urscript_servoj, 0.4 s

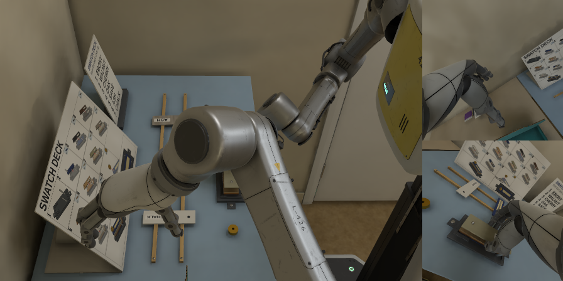R joints -1 35 -52 123 -13 -74 63, 430 -172 57, 3 1 -100, 100 -1 3, 38, tips 14 23 134, 26 77 135, 7 78 135, -11 47 60. L joints 51 64 -25 125 60 -98 56, 617 301 479, 0 0 -100, -100 0 0, 104, tips 9 10 133, 25 -112 135, 6 -113 135, -11 -113 131. Torso joints 923. Base. Camera 527 689 1076, -3 -69 -73, -100 2 2
servoj([-0.0090, 0.6064, -0.9087, 2.1438, -0.2350, -1.2885, 1.1078]) # right
rq_move(162) # right
set_thumb([0.014, 0.023, 0.134]) # right
set_index([0.026, 0.077, 0.135]) # right
set_middle([0.007, 0.078, 0.135]) # right
set_ring([-0.011, 0.047, 0.060]) # right
servoj([0.8831, 1.1100, -0.4319, 2.1864, 1.0507, -1.7129, 0.9808]) # left
rq_move(0) # left
set_thumb([0.009, 0.010, 0.133]) # left
set_index([0.025, -0.112, 0.135]) # left
set_middle([0.006, -0.113, 0.135]) # left
set_ring([-0.011, -0.113, 0.131]) # left
set_torso([0.923])
set_base([0.000, 0.000, 0.0000])

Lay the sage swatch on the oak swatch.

servoj([-0.0183, 0.5990, -0.9097, 2.1012, -0.2494, -1.2461, 1.1156]) # right
rq_move(199) # right
set_thumb([0.011, 0.034, 0.132]) # right
set_index([0.025, 0.071, 0.134]) # right
set_middle([0.006, 0.074, 0.134]) # right
set_ring([-0.011, 0.046, 0.060]) # right
set_base([0.000, 0.000, 0.0001])
